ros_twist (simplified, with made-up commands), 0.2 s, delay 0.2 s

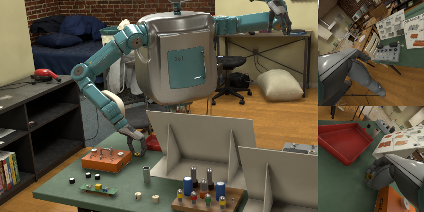R 312 -362 14, 0 0 -100, 73 68 0, 18, tips 16 32 124, 24 64 125, 6 66 125. L 415 315 492, 0 0 -100, -100 0 0, 96, tips 15 12 123, 21 -106 124, 4 -106 125. Base. Camera 1996 -953 807, -88 37 -31, 41 91 -6

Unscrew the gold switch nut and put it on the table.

right_twist: {linear: {x: 0.000, y: 0.004, z: 0.024}, angular: {x: 0.00, y: 0.00, z: 0.00}}
right_gripper: {position: 0.024}
right_thumb: {thumb_x: 0.001, thumb_y: -0.007, thumb_z: -0.001}
right_index: {index_x: 0.000, index_y: 0.005, index_z: 0.000}
right_middle: {middle_x: 0.000, middle_y: 0.015, middle_z: 0.002}
left_twist: {linear: {x: 0.000, y: 0.000, z: 0.000}, angular: {x: 0.00, y: 0.00, z: 0.00}}
left_gripper: {position: 0.096}
left_thumb: {thumb_x: 0.000, thumb_y: 0.000, thumb_z: 0.000}
left_index: {index_x: 0.000, index_y: 0.000, index_z: 0.000}
left_middle: {middle_x: 0.000, middle_y: 0.000, middle_z: 0.000}
cmd_vel: {linear: {x: 0.000, y: 0.000}, angular: {z: 0.00}}
